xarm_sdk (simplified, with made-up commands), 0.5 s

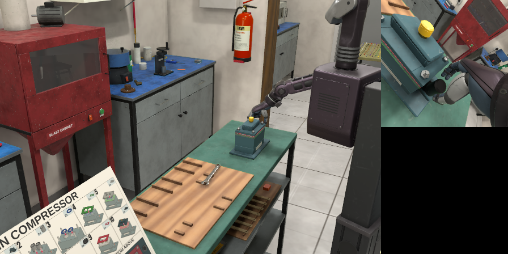R 541 -250 88, -1 -1 -100, 85 53 -1, 45, tips 13 10 105, 20 68 105, 6 68 105, -9 34 54, -18 33 47. Base. Camera -451 1106 775, 67 -63 -39, -68 -73 0
arm.set_servo_cartesian([540.9, -250.1, 88.1, -179.5, 0.1, 121.7])
arm.set_gripper_position(475)
arm.move_thumb(13.0, 10.1, 104.6)
arm.move_index(19.9, 67.6, 105.0)
arm.move_middle(6.0, 67.8, 105.2)
arm.move_ring(-8.6, 33.6, 53.8)
arm.move_little(-18.0, 32.9, 46.9)
base.move(0.0, 0.0, 0.0)

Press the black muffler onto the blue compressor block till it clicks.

arm.set_servo_cartesian([525.1, -255.7, 170.1, -179.5, 0.2, 121.7])
arm.set_gripper_position(612)
arm.move_thumb(12.9, 3.4, 104.6)
arm.move_index(19.9, 75.5, 105.0)
arm.move_middle(5.5, 75.7, 105.3)
arm.move_ring(-8.7, 33.6, 55.5)
arm.move_little(-18.0, 32.9, 48.2)
